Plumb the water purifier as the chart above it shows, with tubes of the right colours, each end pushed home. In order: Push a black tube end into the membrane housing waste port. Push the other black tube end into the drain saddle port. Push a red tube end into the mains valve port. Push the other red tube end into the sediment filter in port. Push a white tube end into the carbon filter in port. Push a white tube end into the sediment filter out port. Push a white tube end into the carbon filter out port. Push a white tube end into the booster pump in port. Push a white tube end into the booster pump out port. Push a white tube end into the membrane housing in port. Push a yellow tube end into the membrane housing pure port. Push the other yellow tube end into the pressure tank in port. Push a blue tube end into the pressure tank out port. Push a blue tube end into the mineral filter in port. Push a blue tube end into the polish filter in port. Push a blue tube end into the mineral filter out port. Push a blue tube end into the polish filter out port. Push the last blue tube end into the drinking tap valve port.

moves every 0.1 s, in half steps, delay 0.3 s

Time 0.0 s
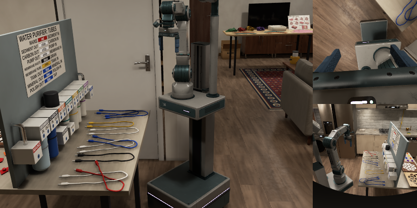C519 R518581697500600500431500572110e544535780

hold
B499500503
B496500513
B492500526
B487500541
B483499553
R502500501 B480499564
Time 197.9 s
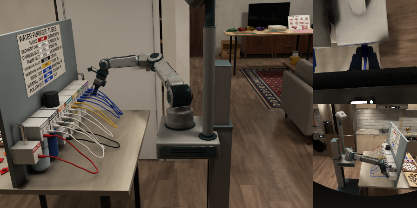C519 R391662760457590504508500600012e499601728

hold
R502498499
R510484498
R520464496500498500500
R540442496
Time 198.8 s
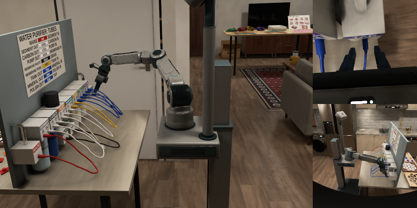C519 R398652759457590504508500600040e507594728

R568446496
R554458495
R542466496
R525480498
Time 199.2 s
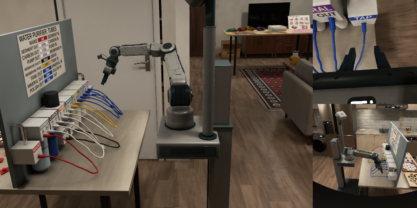C519 R413639757456590504508499600040e522585726

R511492500
hold
hold
hold
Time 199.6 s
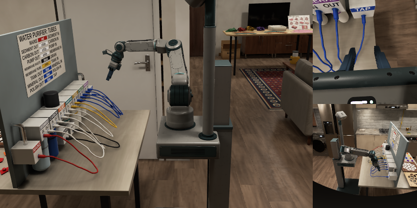C519 R419634757456590504508500600040e527582725

hold
hold
hold
hold
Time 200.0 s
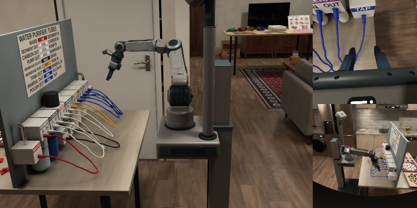C519 R419634757457590504508500600040e527582725

hold
hold
hold
hold
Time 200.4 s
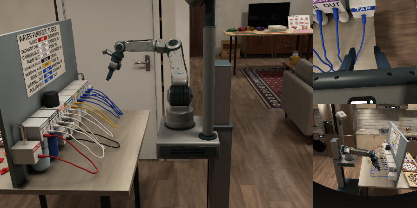C519 R419634757457590504508500600040e527582725

done
